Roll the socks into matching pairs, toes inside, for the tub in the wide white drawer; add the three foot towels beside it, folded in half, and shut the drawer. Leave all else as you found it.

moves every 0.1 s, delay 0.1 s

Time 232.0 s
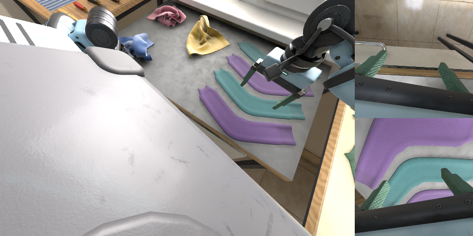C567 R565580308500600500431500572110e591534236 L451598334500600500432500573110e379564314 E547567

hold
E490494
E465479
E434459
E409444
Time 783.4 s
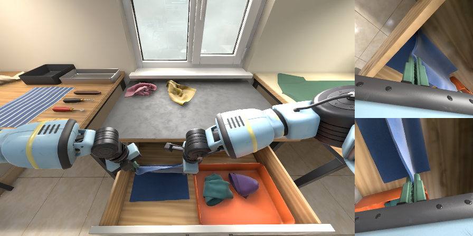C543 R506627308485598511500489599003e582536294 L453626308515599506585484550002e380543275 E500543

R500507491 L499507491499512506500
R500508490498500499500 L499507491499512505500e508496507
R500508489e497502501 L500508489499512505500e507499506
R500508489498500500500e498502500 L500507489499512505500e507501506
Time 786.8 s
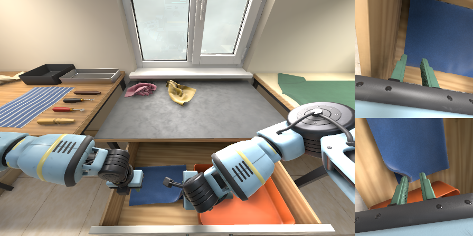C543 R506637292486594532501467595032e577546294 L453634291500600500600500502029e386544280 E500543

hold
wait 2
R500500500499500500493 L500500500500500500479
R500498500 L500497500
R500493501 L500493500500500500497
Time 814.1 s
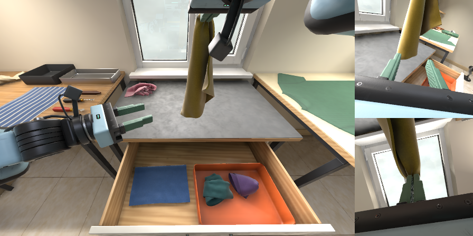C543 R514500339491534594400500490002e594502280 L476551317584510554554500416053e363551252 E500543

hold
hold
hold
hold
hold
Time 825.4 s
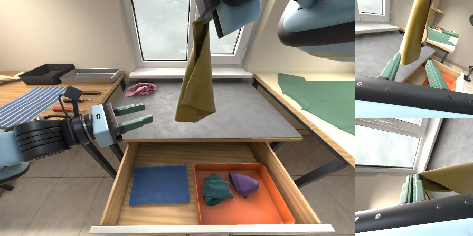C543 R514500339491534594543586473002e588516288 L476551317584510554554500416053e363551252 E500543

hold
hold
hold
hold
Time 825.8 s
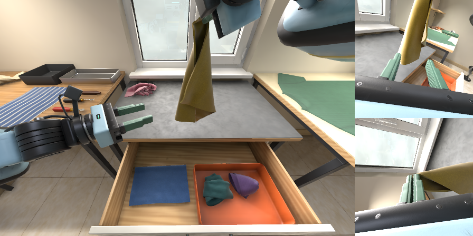C543 R514500339491534594543586473002e588516288 L476551317584510554554500416053e363551252 E500543

hold
hold
hold
hold
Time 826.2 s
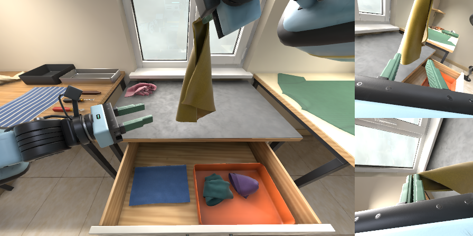C543 R514500339491534594543586473002e588516288 L476551317584510554554500416053e363551252 E500543

hold
hold
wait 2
L503499500500500501500
L507497501499501502500
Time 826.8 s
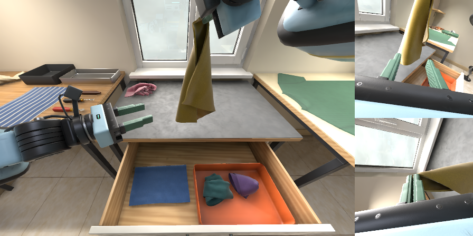C543 R514500339491534594543586473002e588516288 L476551317584511554554500416053e363551252 E500543

L511496501498501503500
L514495502498501504500
L517494502498502504500
L518493502497502505500
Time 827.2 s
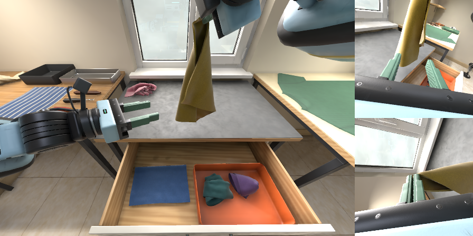C543 R514500339491534594543586473002e588516288 L482548318584516552552500415053e365548257 E500543

L518493502497502506500
L518492502497502505497
L519493502497503505500
L518493502497503505500
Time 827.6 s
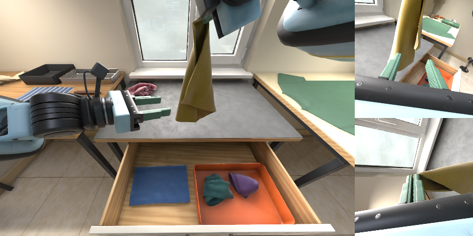C543 R514500339491534594543586473002e588516288 L490545319584525548549500413050e371542265 E500543

L517493502498502505500
L515494502498501505500
L511495501498501504500
L508496501499501502500
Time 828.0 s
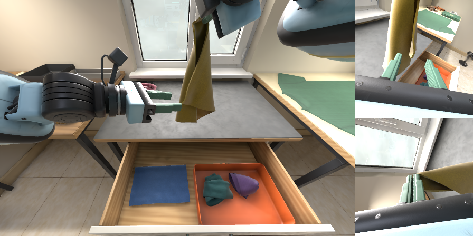C543 R514500339491534594543586473002e588516288 L497542320584532544547501411050e378535273 E500543

hold
hold
hold
hold
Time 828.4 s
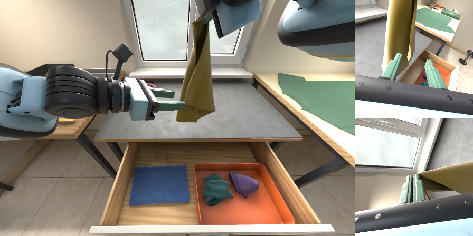C543 R514500339491534594543586473002e588516288 L498542320584534543546501411050e380533274 E500543

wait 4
L508503503499500500494
L515506507499500500488
L517508510
L516507510501500500492
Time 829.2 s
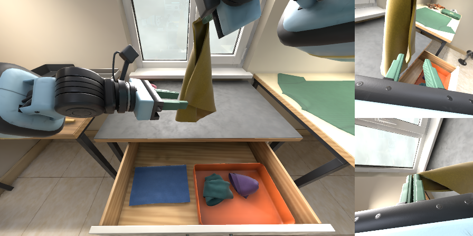C543 R514500339491534594543586473002e588516288 L503543322584534543546500411038e384535278 E500543

L514505508
L511504506500500500490
L507503504
L504502503
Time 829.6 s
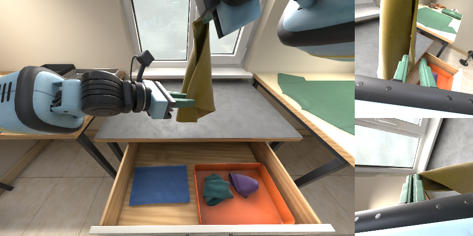C543 R514500339491534594543586473002e588516288 L508545325584534543546500411020e388536281 E500543

hold
hold
L500500500500500500490
hold
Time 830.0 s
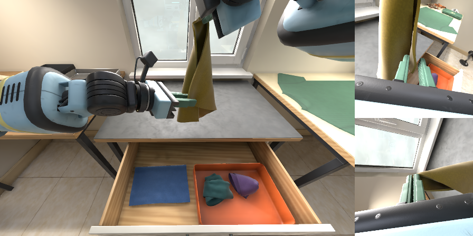C543 R514500339491534594543586473002e588516288 L509546326584534543546500411020e389537282 E500543

L500500500500500500495
L500500500500500500495
hold
hold
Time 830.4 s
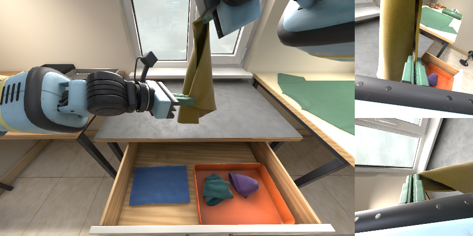C543 R514500339491534594543586473002e588516288 L509546326584534543546500411003e389537282 E500543

hold
hold
hold
hold
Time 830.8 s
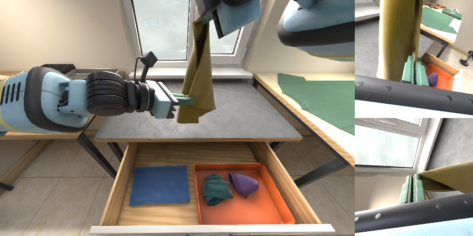C543 R514500339491534594543586473002e588516288 L509546326584534543546500411003e389537282 E500543

hold
hold
hold
hold
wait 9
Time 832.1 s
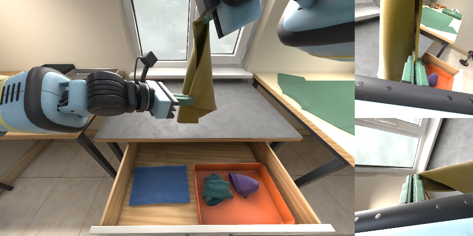C543 R514500339491534594543586473002e588516288 L509546326584534543546500411003e389537282 E500543

hold
hold
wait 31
B496500500
B484500501
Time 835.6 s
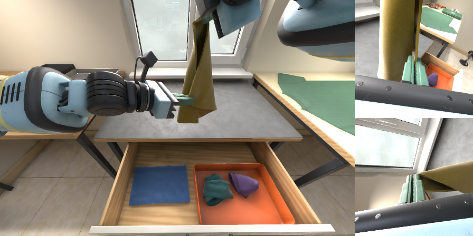C543 R514500339491534593543586473002e588516288 L509546326584534543546500411003e389536282 E500543

B468500501
B455500501
B449499502
B451499502
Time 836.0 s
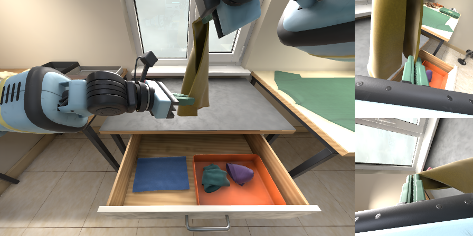C543 R514500339491534594543586473002e588516289 L509546326584534543546500411003e390537282 E500543

B460500501
B474500501
B490500501
hold
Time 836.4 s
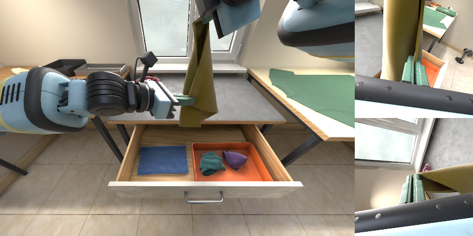C543 R514500339491534594543586473002e588516289 L509546326584534543546501411003e390537283 E500543

hold
hold
hold
L500499499
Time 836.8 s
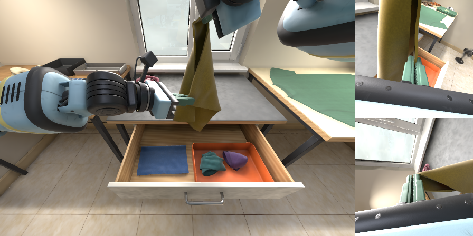C543 R514500339491534594543586473002e588516288 L509546326584534543546500411003e389537282 E500543

hold
hold
hold
hold
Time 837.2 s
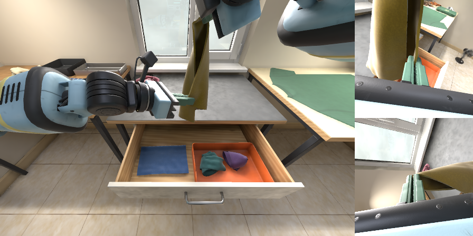C543 R514500339491534594543586473002e588516288 L509546326584534543546500411003e389537282 E500543

hold
hold
hold
hold
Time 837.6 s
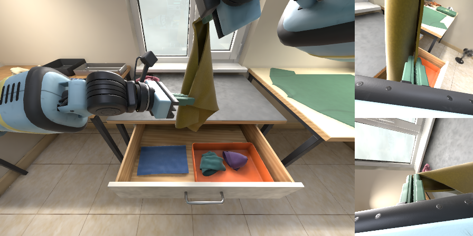C543 R514500339491534594543586473002e588516288 L509546326584534543546500411003e389537282 E500543

hold
hold
hold
hold
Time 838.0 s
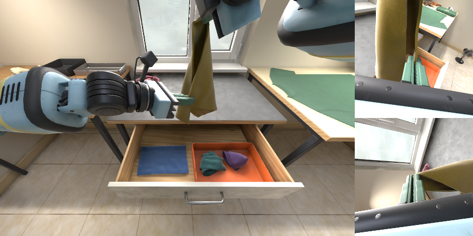C543 R514500339491534594543586473002e588516288 L509546326584534543546500411003e389537282 E500543

hold
hold
hold
hold
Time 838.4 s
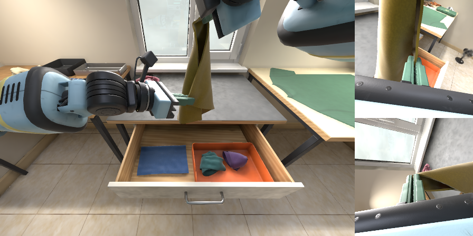C543 R514500339491534594543586473002e588516288 L509546326584534543546500411003e389537282 E500543

hold
hold
hold
hold
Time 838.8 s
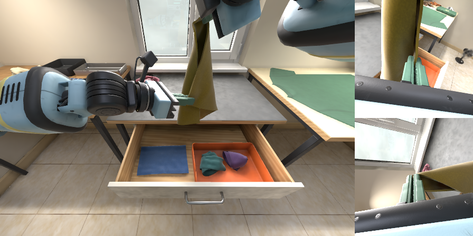C543 R514500339491534594543586473002e588516288 L509546326584534543546500411003e389537282 E500543

hold
hold
hold
hold
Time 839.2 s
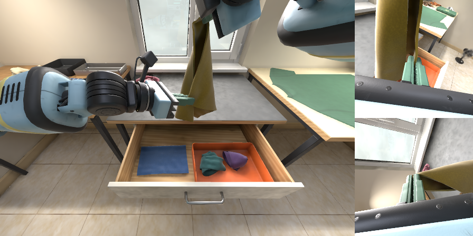C543 R514500339491534594543586473002e588516288 L509546326584534543546500411003e389537282 E500543

hold
hold
hold
hold
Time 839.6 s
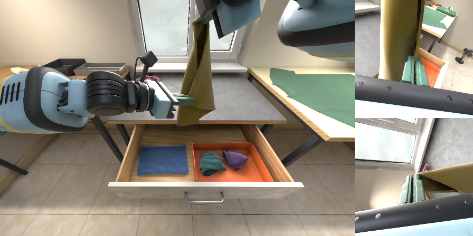C543 R514500339491534594543586473002e588516288 L509546326584534543546500411003e389537282 E500543

hold
hold
hold
hold
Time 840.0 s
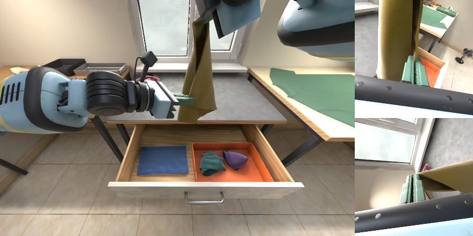C543 R514500339491534594543586473002e588516288 L509546326584534543546500411003e389537282 E500543

hold
hold
hold
hold
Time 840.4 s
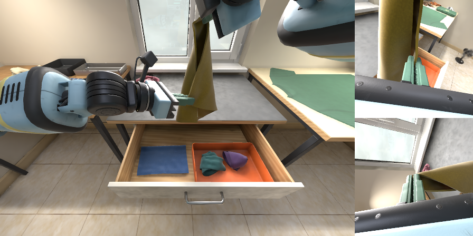C543 R514500339491534594543586473002e588516288 L509546326584534543546500411003e389537282 E500543

hold
hold
hold
hold
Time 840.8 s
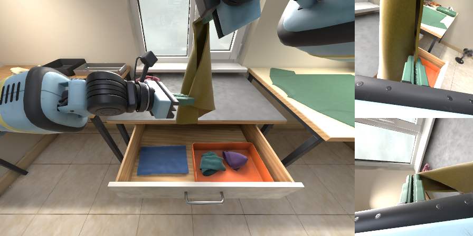C543 R514500339491534594543586473002e588516288 L509546326584534543546500411003e389537282 E500543

hold
hold
hold
hold
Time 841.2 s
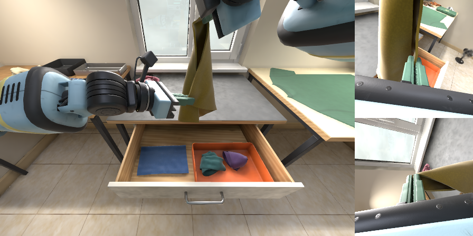C543 R514500339491534594543586473002e588516288 L509546326584534543546500411003e389537282 E500543

hold
hold
hold
hold
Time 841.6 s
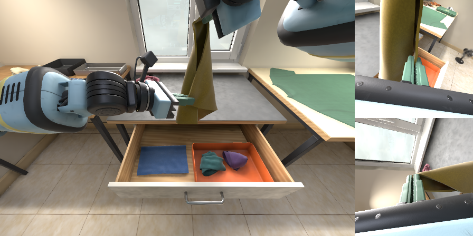C543 R514500339491534594543586473002e588516288 L509546326584534543546500411003e389537282 E500543

hold
hold
hold
hold
